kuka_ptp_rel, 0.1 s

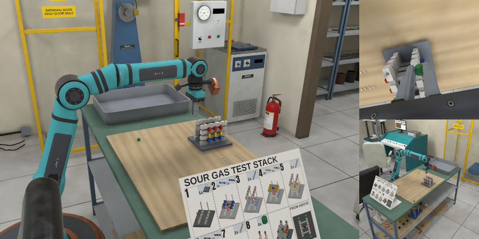R joints -49 13 77 0 90 1, 542 554 165, 0 0 -100, -75 67 0, 14. Base. Camera 1065 -829 758, -37 84 -39, 92 40 1

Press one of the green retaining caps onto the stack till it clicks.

PTP_REL {A1 0.08, A2 0.11, A3 -0.11, A4 0.00, A5 -0.01, A6 -0.08}
GRIP(0.5)
